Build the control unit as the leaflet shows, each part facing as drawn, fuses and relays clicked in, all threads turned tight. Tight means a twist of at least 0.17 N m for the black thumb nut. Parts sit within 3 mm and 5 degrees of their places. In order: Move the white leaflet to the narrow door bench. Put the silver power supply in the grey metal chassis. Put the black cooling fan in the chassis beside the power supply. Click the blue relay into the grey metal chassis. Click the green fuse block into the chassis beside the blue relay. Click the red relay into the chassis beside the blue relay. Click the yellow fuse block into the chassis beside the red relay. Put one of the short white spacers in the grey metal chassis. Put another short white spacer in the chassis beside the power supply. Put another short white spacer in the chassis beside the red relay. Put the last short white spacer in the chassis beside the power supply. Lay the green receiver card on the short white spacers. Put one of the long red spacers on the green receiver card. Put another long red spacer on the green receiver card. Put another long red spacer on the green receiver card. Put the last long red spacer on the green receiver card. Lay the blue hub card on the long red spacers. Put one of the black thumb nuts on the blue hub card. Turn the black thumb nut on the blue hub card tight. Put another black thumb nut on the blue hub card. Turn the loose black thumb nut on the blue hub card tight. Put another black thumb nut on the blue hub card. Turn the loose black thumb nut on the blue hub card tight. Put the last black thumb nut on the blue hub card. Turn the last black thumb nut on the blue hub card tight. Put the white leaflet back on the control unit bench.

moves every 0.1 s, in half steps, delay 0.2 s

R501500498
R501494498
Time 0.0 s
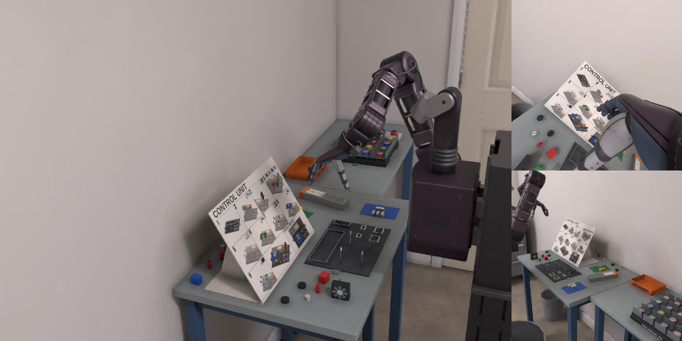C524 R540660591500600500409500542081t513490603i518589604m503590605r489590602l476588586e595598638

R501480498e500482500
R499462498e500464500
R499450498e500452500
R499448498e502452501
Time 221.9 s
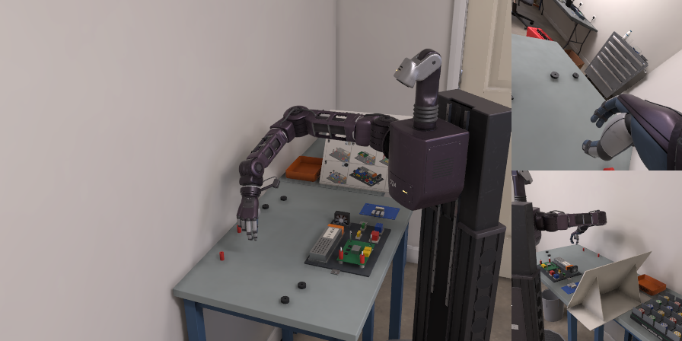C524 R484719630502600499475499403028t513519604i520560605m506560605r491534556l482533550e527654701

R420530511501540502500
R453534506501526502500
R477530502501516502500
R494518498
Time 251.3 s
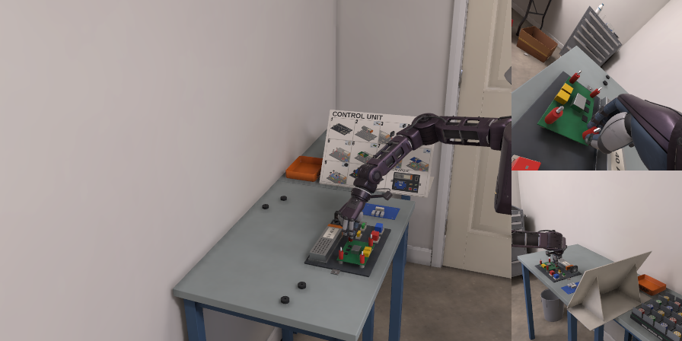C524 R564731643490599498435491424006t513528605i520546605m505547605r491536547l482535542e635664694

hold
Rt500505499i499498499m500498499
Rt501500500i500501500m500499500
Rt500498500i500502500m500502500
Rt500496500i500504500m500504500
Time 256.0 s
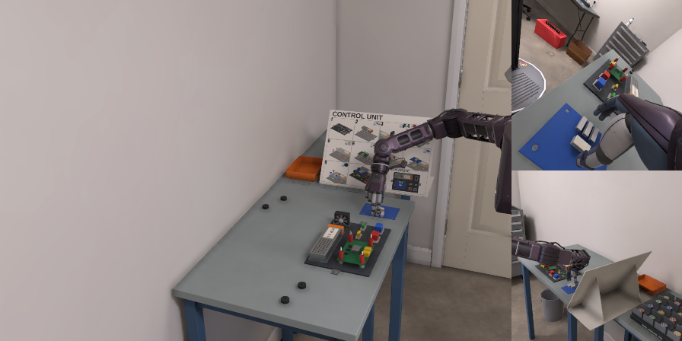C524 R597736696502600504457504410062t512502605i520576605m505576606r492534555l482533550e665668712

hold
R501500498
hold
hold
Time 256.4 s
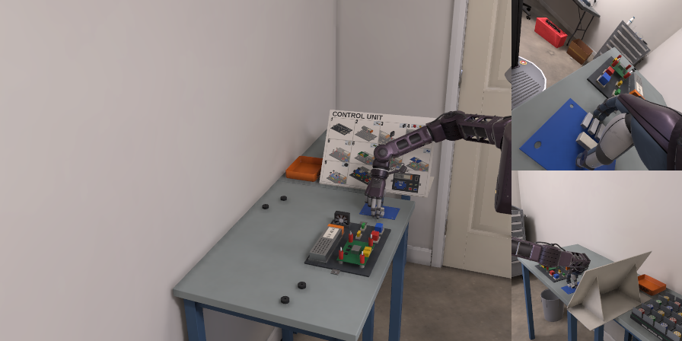C524 R597740696502600504457504410062t512502605i520576605m505576605r492534555l482533550e664669712

Rt500504500i500495500m500495500
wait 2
Rt500503500i500495500m500495500
Rt500503500i500495500m500495500
Rt500503500i500495500m500495500
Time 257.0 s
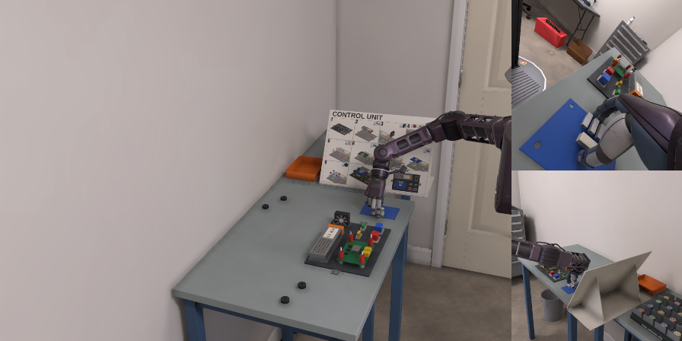C524 R597740696502600504457504410054t513505605i520572605m505573605r492534555l482533550e664669712

Rt500504500i500495500m500495500
Ri500495500m500495500
Rt500499500i499500500m500495500
Ri500501500m500495500
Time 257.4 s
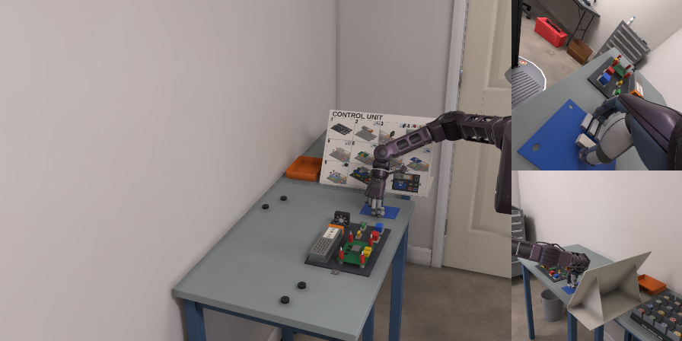C524 R597740696502600504457504410046t513508605i520566606m505567605r492534555l482533550e664669712

Ri500499500m500499500
Rt500509499i500495499m500497499
Rt501517498i499491499m500495498r500500497l500500498
Rt501520498i499491499m500492498l501500498
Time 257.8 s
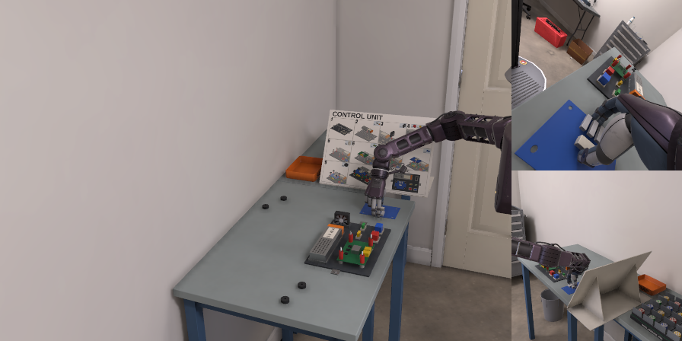C524 R597740696502600504457504410046t513506605i520566606m505565606r492534555l482533550e664669712

R501490496
R499472496500504500500t501520497i499489498m500490497r500500498l501501498
R489452480500516500500t501519497m500489497r500500498
R471438453500532500500r500500498l500500498
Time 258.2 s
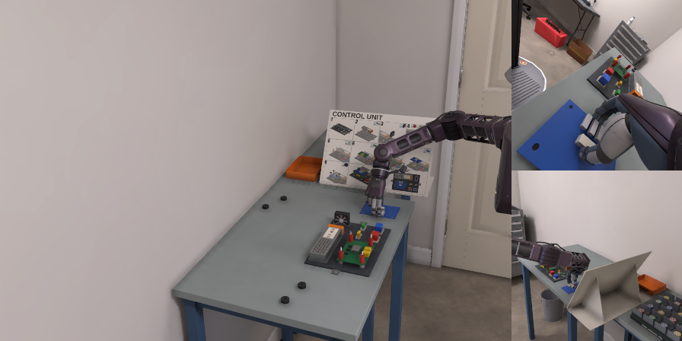C524 R597739696502600504457504410043t513509605i520565606m505565605r492534552l482533548e664669712

R453438423502550501500
R441446403500562500500r500500498l500500498e468444495
R439458398500568500500e450440484
R445468406500566500500
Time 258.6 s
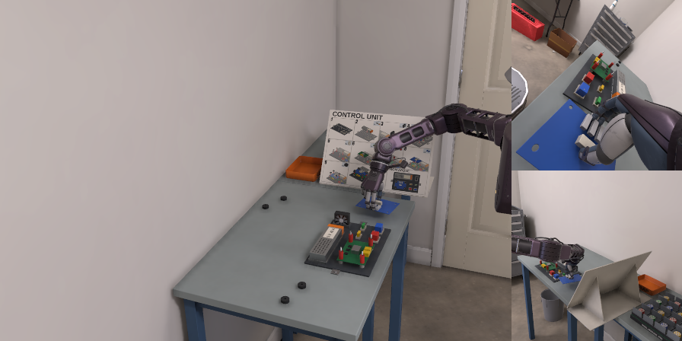C524 R591728686503600505436505423043t513509605i520564605m506564605r492534550l482533545e665663713

R448472411498564501500r500501498l500501499
R450476412498568501500
R444472410499572502500
R437470404499576502500
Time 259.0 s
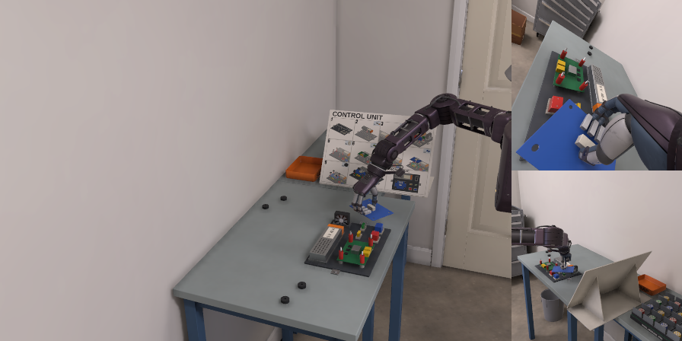C524 R580722668505600503409505458042t513509605i520564605m506564605r492535548l482534544e653652709

R433468395499578502500
R433474395499574502500e397508399
R437480398499566502500e406502389
R449498413499552502500
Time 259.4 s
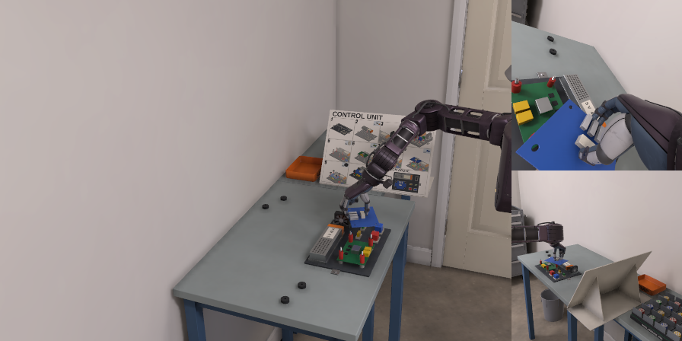C524 R567716648505600500400505508042t513509605i520564605m506564605r492535547l482535543e637653697

R462516434500540500500e446512410
R478532461500524500500e465514437
R491534481502512501500
R499522496
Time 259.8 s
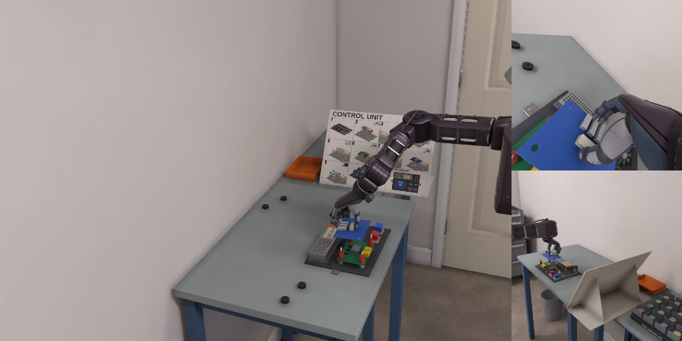C524 R558717633504600498409505540042t513509605i520564605m506564605r492535547l482535543e621655676

R502510501
hold
hold
hold
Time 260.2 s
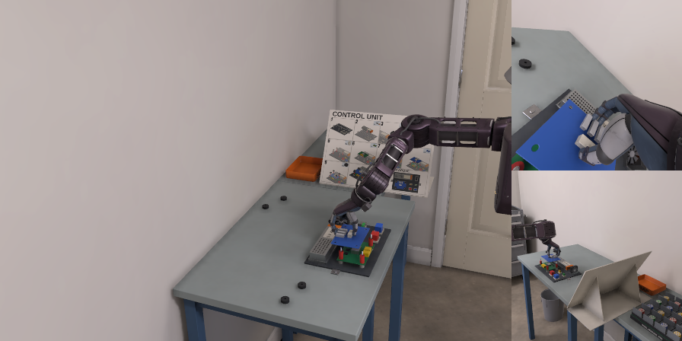C524 R557722632504600499410504543042t513509605i520564605m506564605r492535547l482535543e619657672

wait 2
R505500497
R510504494
R515508492501500502500
R520510489
R520510489
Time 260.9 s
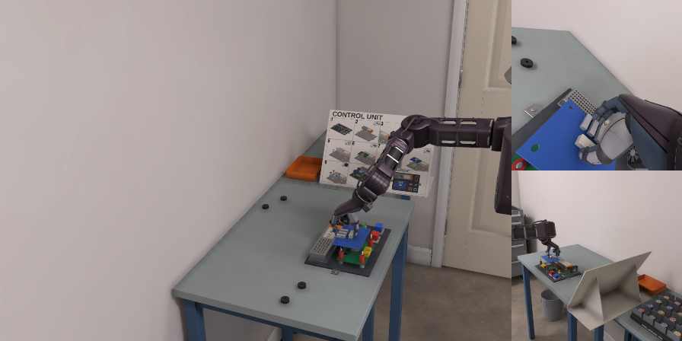C524 R558722631504600499410504543042t513509605i520564605m506564605r492535547l482535543e619657672

R515512492
R510510494
R505512497
R501506498t502519497i499491498m499488497r500501499
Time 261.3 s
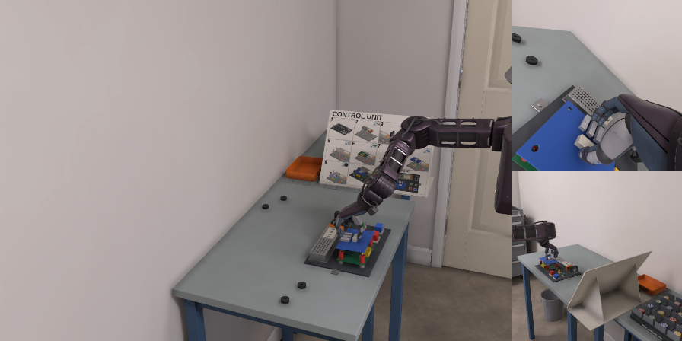C524 R561724630502600499410502543041t512510604i521563605m505563605r492535547l482535543e619658672

hold
hold
hold
R502500499502500507500
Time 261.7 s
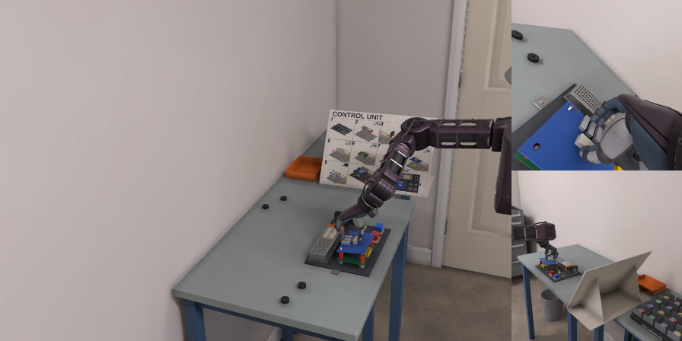C524 R561725630503600499410503543039t513511604i520561605m505563606r492536547l482535543e619660672

R505504497503500511500
R505508497505500512500
R505508497503500511500
R503508497
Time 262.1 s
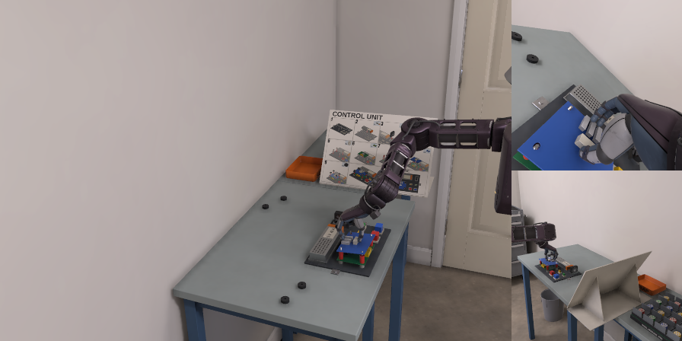C524 R561726630498600501410498543039t513511604i520561605m505563606r492536547l482535543e620660673

R503510497
R501510496500500500500
hold
hold
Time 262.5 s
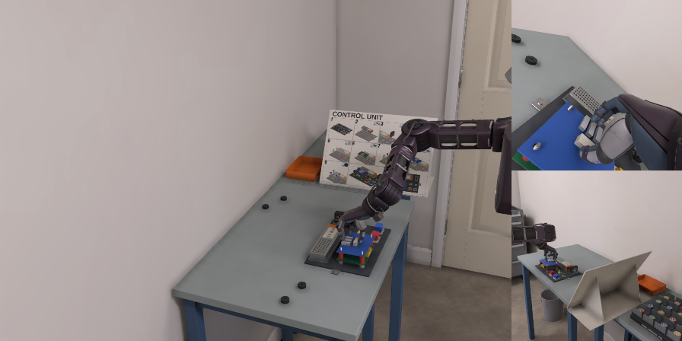C524 R561727629493600502410493543039t513511604i520561605m505563605r492536547l482535543e620661673

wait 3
R501506498501496498500
R501502498501494498500t500520497i499492499m501489497l500500499
R501502496499494498500
R503502497499498498500
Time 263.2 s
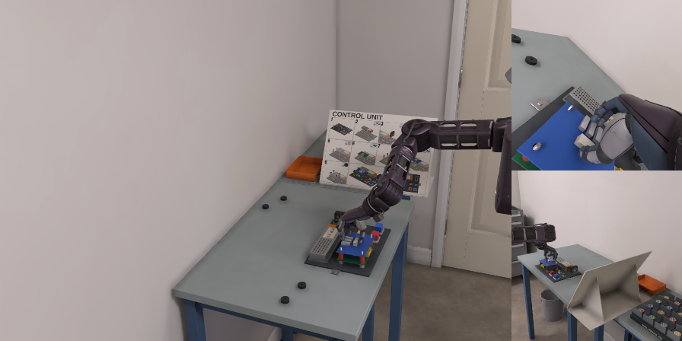C524 R561727629493600503410492542039t513511604i520561605m504563605r492536547l482535543e620661673

R505502497499502498500
R504502499501506498500
hold
R502502501
